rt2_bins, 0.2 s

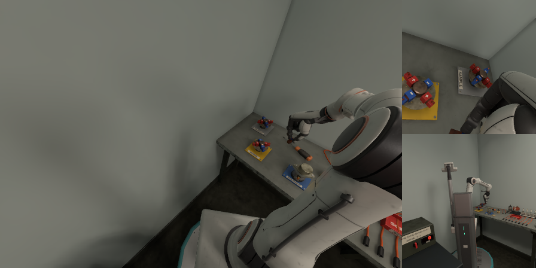R 554 -248 949, -13 -9 -99, 93 34 -15, 0, tips 21 51 176, 24 78 178, 9 64 89, -15 60 80, -31 60 72. Base. Camera 20 167 1484, 67 10 -73, 14 -99 0

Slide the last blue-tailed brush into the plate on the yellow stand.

0 141 148 126 137 135 171 255 129 128 128 128 128 128 128 128 128 128 129 127 128 128 128 128 128 128
